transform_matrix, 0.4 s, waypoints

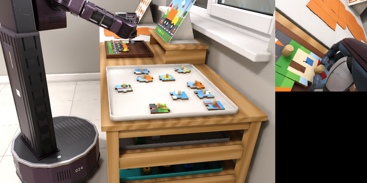R 582 -37 764, 3 2 -100, 69 72 4, 13, tips 15 22 90, 15 57 92, 6 37 61, -8 34 55, -18 32 48. Base. Camera -492 -1239 1161, 63 65 -43, 73 -69 2
matrix: -0.725 0.688 0.034 0.582 0.689 0.725 0.019 -0.037 -0.012 0.037 -0.999 0.764; gripper: 0.013; thumb: 0.015 0.022 0.090; index: 0.015 0.057 0.092; middle: 0.006 0.037 0.061; ring: -0.008 0.034 0.055; little: -0.018 0.032 0.048
base: 0.000 0.000 0.000

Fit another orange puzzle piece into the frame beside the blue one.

matrix: -0.722 0.691 0.035 0.570 0.692 0.722 0.018 -0.059 -0.012 0.037 -0.999 0.795; thumb: 0.015 0.021 0.090; middle: 0.006 0.036 0.063; little: -0.017 0.033 0.049
